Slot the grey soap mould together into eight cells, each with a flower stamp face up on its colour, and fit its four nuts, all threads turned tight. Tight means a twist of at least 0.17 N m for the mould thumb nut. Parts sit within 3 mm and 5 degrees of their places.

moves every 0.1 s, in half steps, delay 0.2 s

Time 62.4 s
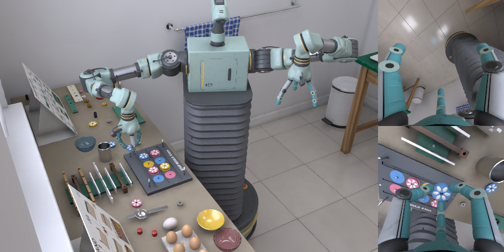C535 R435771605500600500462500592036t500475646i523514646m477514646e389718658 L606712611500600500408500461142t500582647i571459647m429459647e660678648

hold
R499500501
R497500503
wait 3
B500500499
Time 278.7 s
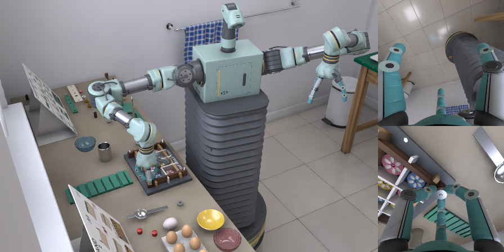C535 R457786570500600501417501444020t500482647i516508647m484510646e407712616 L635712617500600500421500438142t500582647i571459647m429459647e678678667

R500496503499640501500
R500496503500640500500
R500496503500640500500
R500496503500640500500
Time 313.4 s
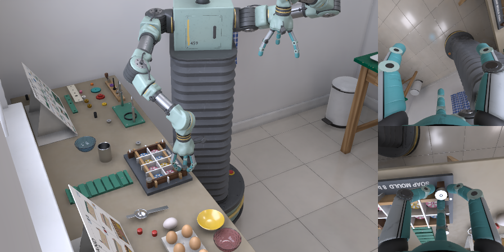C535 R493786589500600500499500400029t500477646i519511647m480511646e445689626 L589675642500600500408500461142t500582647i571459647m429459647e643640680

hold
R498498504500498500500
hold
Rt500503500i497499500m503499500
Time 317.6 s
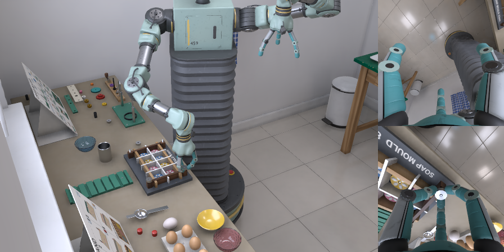C535 R493786589500600500561500421019t500483646i515509647m484509646e442715637 L589675642500600500408500461142t500582647i571459647m429459647e643640680

R497496503500464500500t500502499i496499498m503497498
R497496503500422500500t500499500i501500500m500501500
R497496503500388500500t500498500i502500500m499502500
R499496501500362500500t500497500i503501500m498502500
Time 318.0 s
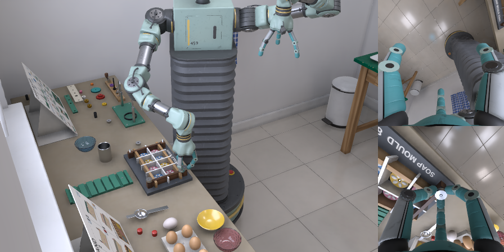C535 R493786589500600500567500426020t500482646i515510647m484509646e441715636 L589675642500600500408500461142t500582647i571459647m429459647e643640680

R499496501500356500500t500497500i503500500m498502500
R499498501500354500500i502501500
R497498503501354499500i502501500
R499496501500354500500t500499501
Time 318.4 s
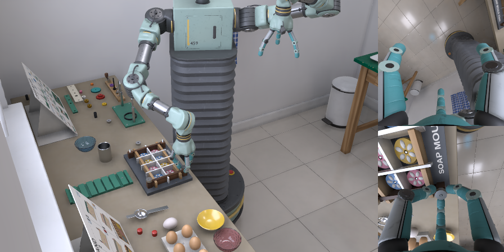C535 R493786589500600500600500492026t500479646i518511647m481511647e441710634 L589675642500600500408500461142t500582647i571459647m429459647e643640680

R497496503500354500500
R500496503500354500500m499500500
R498498504500354500500t500499500
R500498503500354500500
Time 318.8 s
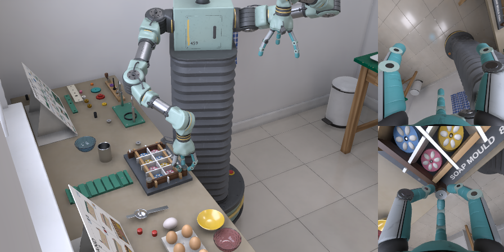C535 R493786589500600500568500573029t500478647i520511647m481511647e441704632 L589675642500600500408500461142t500582647i571459647m429459647e643640680

R497496503500354500500
R499496501500354500500
R499496501500354500500
R499498501500354500500
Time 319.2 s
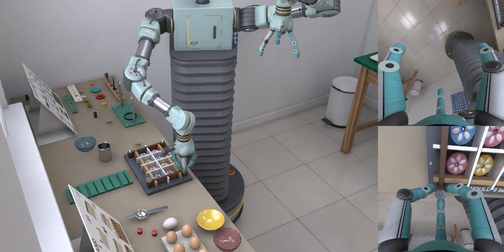C535 R493786589500600500486500599030t500477647i520512647m480511647e442700630 L589675642500600500408500461142t500582647i571459647m429459647e643640680

R497498503500354500500
R497498503500354500500e506488497
R497496503500354500500
R498496504500354500500
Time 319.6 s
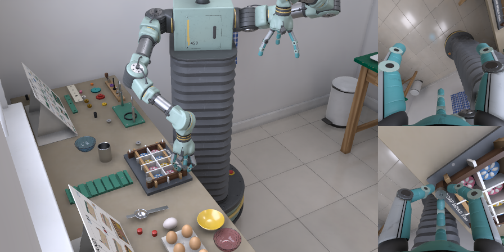C535 R493786589500600500414500551030t500477647i520512647m480511647e443695628 L589675642500600500408500461142t500582647i571459647m429459647e643640680

R499496501500354500500
R499496501501354499500
R497498503500354500500
R497498503500354500500
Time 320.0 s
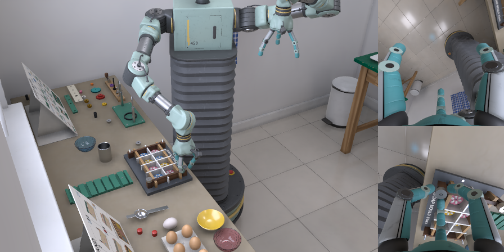C535 R493786589500600500407500464030t500477647i520512647m480511647e444692627 L589675642500600500408500461142t500582647i571459647m429459647e643640680

R500498503500354500500
R500498503500354500500
R499496501500362500500
R497496503500404500500
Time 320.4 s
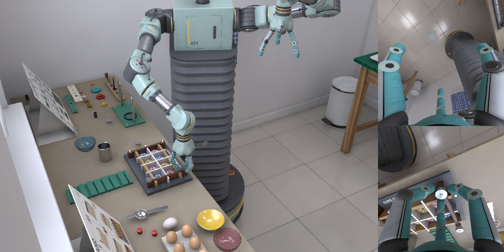C535 R493786589500600500470500405030t500477647i520512647m480511647e445690626 L589675642500600500408500461142t500582647i571459647m429459647e643640680

R497498503500452500500
hold
hold
hold
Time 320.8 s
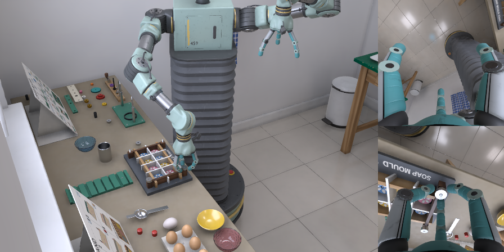C535 R493786589500600500533500406030t500477647i520512647m480511647e446688626 L589675642500600500408500461142t500582647i571459647m429459647e643640680

R497496503500504500500t500505500i496498500m504498500
R497496503500508500500i495497500m505498500
R497496503500518500500t500505500m505498500
R497498503500534500500t500506500i495497500m505497500
